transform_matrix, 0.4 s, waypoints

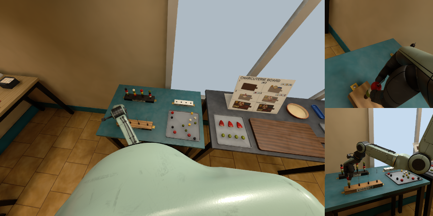R 651 144 117, 0 14 -99, 100 -2 0, 8, tips 20 37 148, 21 75 150, 8 54 76, -13 52 67. Base. Camera 97 -24 927, 53 -19 -83, -34 -94 0
matrix: 0.025 1.000 0.001 0.651 0.990 -0.025 0.139 0.144 0.139 -0.002 -0.990 0.117; gripper: 0.008; thumb: 0.020 0.037 0.148; index: 0.021 0.075 0.150; middle: 0.008 0.054 0.076; ring: -0.013 0.052 0.067
base: 0.000 0.000 0.000

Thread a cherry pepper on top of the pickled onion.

matrix: 0.023 1.000 0.002 0.651 0.990 -0.023 0.140 0.145 0.140 -0.001 -0.990 0.115; gripper: 0.007; thumb: 0.019 0.037 0.148
